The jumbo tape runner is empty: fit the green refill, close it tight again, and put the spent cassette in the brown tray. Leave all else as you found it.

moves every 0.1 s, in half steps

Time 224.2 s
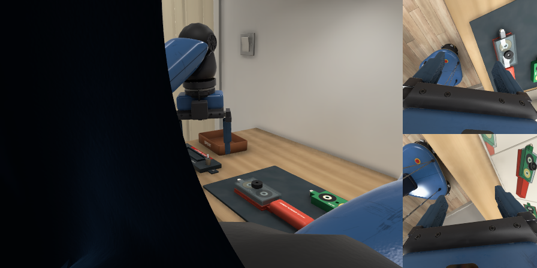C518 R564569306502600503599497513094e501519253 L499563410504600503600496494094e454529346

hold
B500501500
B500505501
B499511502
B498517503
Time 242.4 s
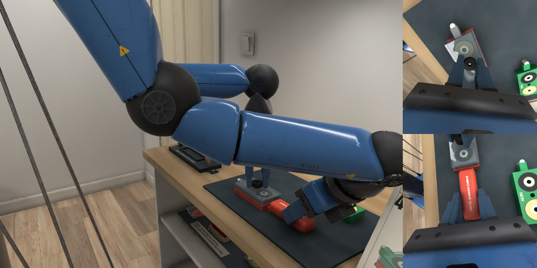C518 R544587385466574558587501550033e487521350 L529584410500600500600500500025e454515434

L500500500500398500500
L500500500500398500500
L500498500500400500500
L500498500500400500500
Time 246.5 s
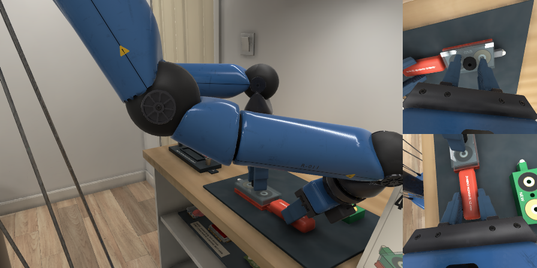C518 R544587385466574558587501550033e487521350 L529583410500600500497500600035e454515434

L500498500500602500500
L500500500502602499500
L500500500502602499500
L499500498500602500500
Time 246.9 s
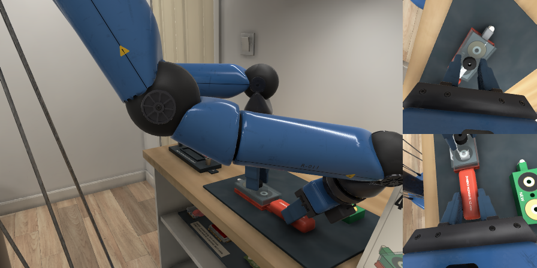C518 R544587385466574558587501550033e487521350 L529583410501600500569500572035e453515434

L499500498500602500500
L500500500500600500500
L500498500501602502500
L500498500502602499500
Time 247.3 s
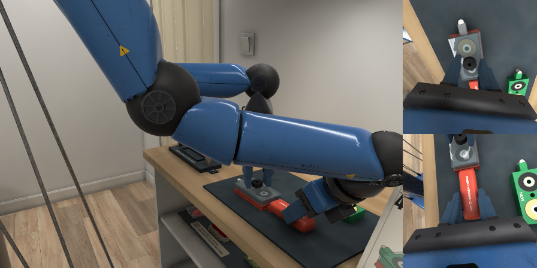C518 R544587385466574558587501550033e487521350 L530583410500600500600500503035e454514434

L500500500500602500500
L498500501500602500500
L500498500500602500500
L498500501500594500500
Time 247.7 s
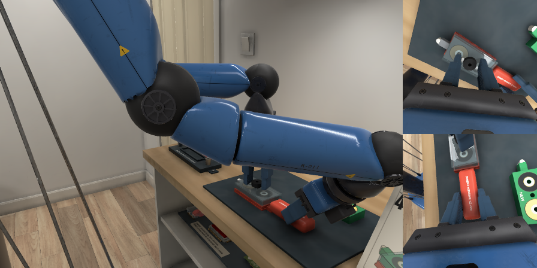C518 R544587385466574558587501550033e487521350 L529583410500600500573500432035e454515434

L500500500500558500500
hold
hold
L500500500500500500465
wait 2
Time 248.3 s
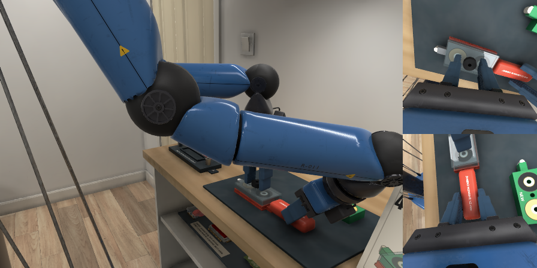C518 R544587385466574558587501550033e487521350 L529583410500600500560500420035e454515434

L500498500
hold
hold
L500498500500492500500
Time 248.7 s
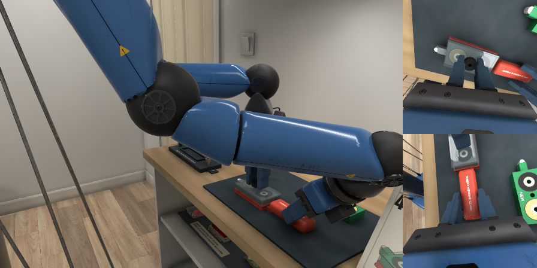C518 R544587385466574558587501550033e487521350 L529583410500600500561500420023e454515434

L500498500500456500500
L500498500500418500500
L500498500499402498500
L500498500499400498500
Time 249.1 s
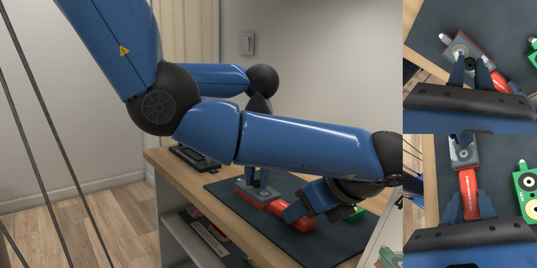C518 R544587385466574558587500550033e487521350 L529583410500600500592500461023e454515434

L500498500500398500500
L500498500500398500500
L500498500500398500500
L500498500500398500500
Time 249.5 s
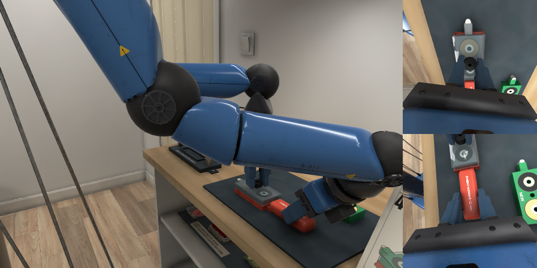C518 R544587385466574558587500550033e487521350 L529583410500600500593500538023e454515434

L500498500499398498500
L500498500499398498500
L500498500500398500500
L500498500500398500500
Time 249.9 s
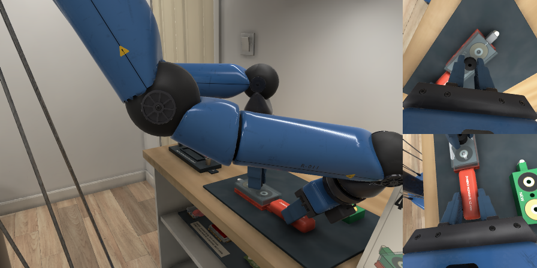C518 R544587385466574558587500550033e487521350 L529583410500600500547500588023e454515434

L500498500500398500500
L500500500500398500500
L500500500500398500500
L500498500500398500500
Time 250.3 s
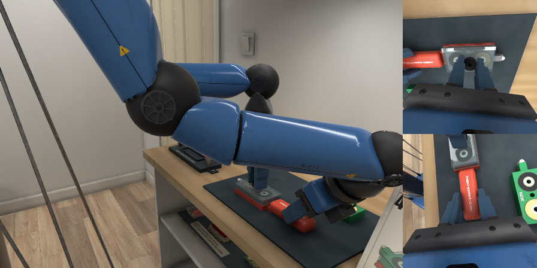C518 R544587385466574558587501549033e487521350 L529583410500600500471500596023e454515434

L500498500500398500500
L500498500500398500500
L500498500500398500500
L500498500500398500500
